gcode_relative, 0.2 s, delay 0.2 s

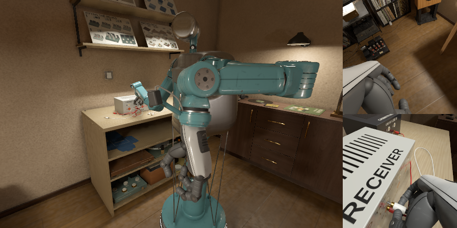R 308 -644 899, 45 -31 -84, -86 -40 -32, 2, tips 18 34 106, 19 56 108, 6 45 63. L 336 593 1028, 43 -33 -84, 38 -78 50, 13, tips 17 -27 106, 17 -66 108, 6 -44 74. Base. Camera 421 883 1276, -26 -92 -29, -96 27 1

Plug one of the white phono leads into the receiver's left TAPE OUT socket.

T1 G91 G1 X2.5 Y-4.7 Z0.1 A0.0 B0.0 C0.0 S0.0
T2 G91 G1 X0.0 Y0.0 Z0.0 A0.0 B0.0 C0.0 S12.8
